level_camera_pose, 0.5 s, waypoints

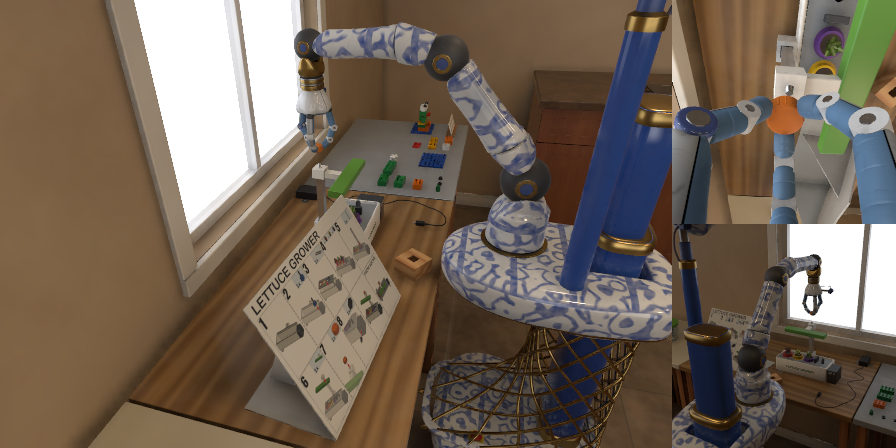R -70 451 1165, 1 100 1, 74 0 -67, 23, tips 0 -19 146, 18 10 146, -17 10 147. Base. Camera 757, -2 52 86, 100 4 0
R483613541501600501574500433023t500500500i500500500m500500500 B500500500

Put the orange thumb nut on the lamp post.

R484618541500600501574500433008t500521489i474487483m526483482
